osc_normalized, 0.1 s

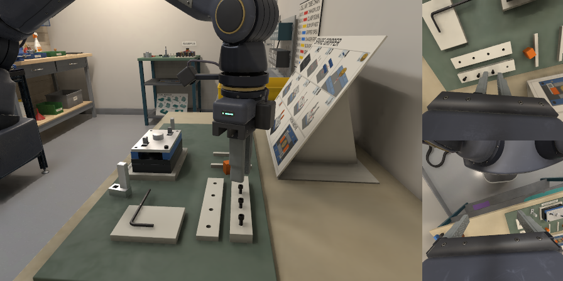R 273 -121 320, 0 0 -100, 0 100 0, 110. L 616 173 67, 0 0 -100, 14 99 0, 20. Base. Camera 693 -208 266, -29 89 -36, 95 31 -1

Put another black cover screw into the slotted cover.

[0.000, 0.000, 0.000, 0.000, 0.000, 0.000, -1.00, -0.001, 0.000, -0.041, 0.000, 0.000, 0.000, 0.63, 0.000, 0.000, 0.000]
